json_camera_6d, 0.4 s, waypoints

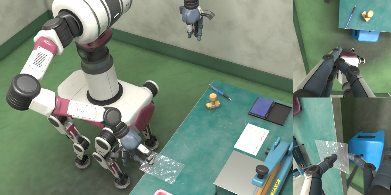R -2 247 1567, 57 76 30, -62 15 77, 25, tips 0 -22 145, 23 103 129, 0 20 147, -23 103 129. L 196 -262 1721, 12 71 69, -54 63 -56, 0, tips 0 -20 139, 23 -9 156, 0 -30 158, -23 -9 156. Camera 1268, -12 -71 -69
{"right": {"position": [-0.002, 0.247, 1.567], "rotation": [-0.541, 0.630, -0.557, -0.615, 0.154, 0.773], "gripper": 0.025, "thumb": [0.000, -0.022, 0.145], "index": [0.023, 0.103, 0.129], "middle": [0.000, 0.020, 0.147], "ring": [-0.023, 0.103, 0.129]}, "left": {"position": [0.196, -0.262, 1.721], "rotation": [0.833, 0.307, -0.461, -0.540, 0.629, -0.559], "gripper": 0.000, "thumb": [0.000, -0.020, 0.139], "index": [0.023, -0.009, 0.156], "middle": [0.000, -0.030, 0.158], "ring": [-0.023, -0.009, 0.156]}}

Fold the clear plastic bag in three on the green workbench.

{"right": {"position": [-0.003, 0.247, 1.567], "rotation": [-0.541, 0.630, -0.556, -0.615, 0.154, 0.773], "gripper": 0.012, "thumb": [0.000, -0.015, 0.145], "index": [0.023, 0.102, 0.129], "middle": [0.000, 0.014, 0.147], "ring": [-0.023, 0.102, 0.129]}, "left": {"position": [0.196, -0.262, 1.721], "rotation": [0.833, 0.306, -0.461, -0.540, 0.629, -0.559], "gripper": 0.000, "thumb": [0.000, -0.032, 0.129], "index": [0.023, -0.009, 0.155], "middle": [0.000, -0.017, 0.156], "ring": [-0.023, -0.009, 0.155]}}
